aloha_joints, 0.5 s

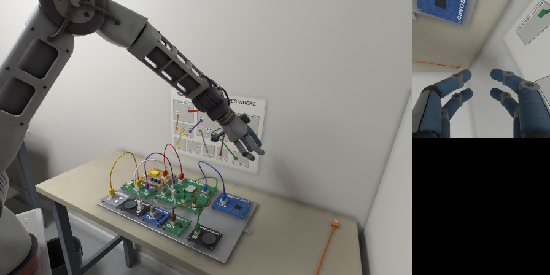R joints 4 29 99 -53 19 -5, 1008 -111 218, 61 -30 -73, 61 77 20, 30, tips 18 -23 146, 18 23 146, -18 23 147, -18 -23 146. Torso joints 369. Base. Camera 435 -581 531, 57 74 -35, 80 -60 3
[0.066, 0.500, 1.734, -0.933, 0.326, -0.081, 0.24, 0.018, -0.023, 0.146, 0.018, 0.023, 0.146, -0.018, 0.023, 0.147, -0.018, -0.023, 0.146, 0.369, 0.000, 0.000, 0.000]

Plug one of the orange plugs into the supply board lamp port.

[0.337, 0.704, 1.540, -1.152, -0.145, -0.318, 0.24, 0.018, -0.023, 0.146, 0.018, 0.023, 0.146, -0.018, 0.024, 0.146, -0.018, -0.023, 0.146, 0.369, 0.000, 0.000, 0.000]
